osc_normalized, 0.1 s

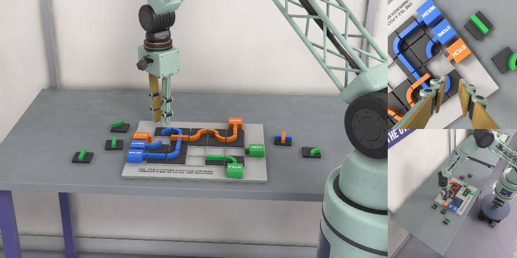R 600 -587 76, -2 1 -100, 70 -71 -2, 31. Base. Camera 355 1166 926, 7 -89 -45, -100 -8 0

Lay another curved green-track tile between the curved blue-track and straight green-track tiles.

[0.132, -0.050, -0.002, 0.000, 0.000, 0.000, 0.65, 0.000, 0.000, 0.000]
